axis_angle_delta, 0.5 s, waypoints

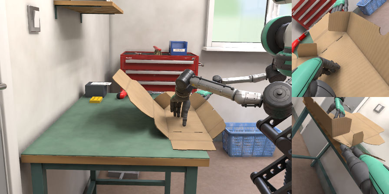R 404 -303 746, 29 29 -91, 61 67 41, 29, tips 56 104 74, 27 143 97, 4 153 103, -18 145 97, -40 123 85. L 523 35 795, 1 -3 -100, -5 100 -3, 96, tips 15 11 123, 21 -106 124, 4 -107 125, -12 -107 121, -28 -104 102. Base. Camera 624 1189 1152, 5 -97 -22, -100 -6 2

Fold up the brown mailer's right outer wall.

right position: 5.1 4.6 5.2; rotation: -0.24 0.18 0.96 21.2; gripper: 3.0; thumb: 0.0 0.0 0.0; index: 0.0 0.2 -0.1; middle: 0.0 0.1 -0.1; ring: -0.1 0.0 0.0; little: 0.0 0.0 0.0
left position: 0.0 0.0 -1.0; rotation: 0.71 0.67 0.20 0.9; thumb: 0.0 -0.4 0.1; index: 0.0 0.0 0.0; middle: -0.1 0.0 0.1; ring: 0.0 0.0 0.0; little: 0.0 0.0 0.0
base: 0.0 0.0 0.0
